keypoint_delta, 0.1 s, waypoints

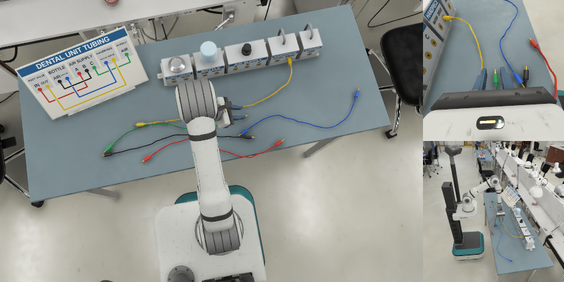R 116 1303 404, 76 62 19, 24 0 -97, 30. Base. Camera 1367, 0 98 22, 100 0 0

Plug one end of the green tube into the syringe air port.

R492504493500501499500500499 B500500500
